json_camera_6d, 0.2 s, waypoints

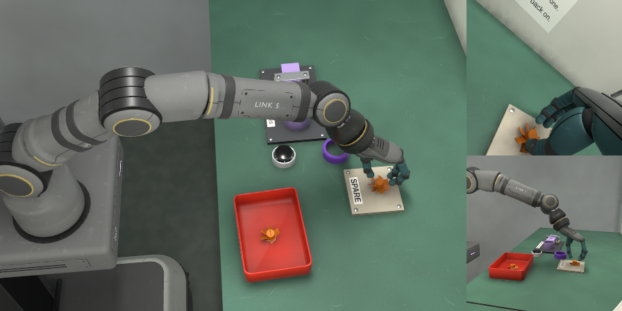R 271 35 1120, 9 60 80, 96 16 -22, 25, tips 13 22 105, 18 56 105, 4 61 106. Camera 979, -7 -59 -80
{"arm": {"position": [0.271, 0.035, 1.120], "rotation": [0.256, -0.787, 0.561, 0.963, 0.156, -0.221], "gripper": 0.025, "thumb": [0.013, 0.022, 0.105], "index": [0.018, 0.056, 0.105], "middle": [0.004, 0.061, 0.106]}}

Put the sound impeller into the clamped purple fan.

{"arm": {"position": [0.272, 0.043, 1.130], "rotation": [0.256, -0.788, 0.561, 0.963, 0.155, -0.222], "gripper": 0.024, "thumb": [0.013, 0.021, 0.105], "index": [0.017, 0.058, 0.106], "middle": [0.004, 0.058, 0.105]}}
